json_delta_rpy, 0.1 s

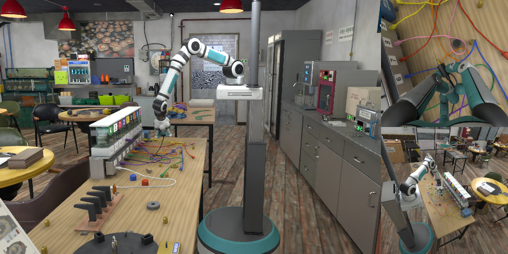R 510 199 970, 4 -53 -85, -23 82 -52, 39, tips 0 28 100, 13 -1 145, 16 22 108, -16 22 108, -13 -2 145. Base. Camera 106 2040 1418, 12 -97 -21, -99 -12 -1

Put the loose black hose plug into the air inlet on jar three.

{"arm": {"position": {"x": 4.2, "y": -1.9, "z": 1.1}, "rotation": {"roll": 0.0, "pitch": 0.0, "yaw": 4.3}, "grip": 0.24}}
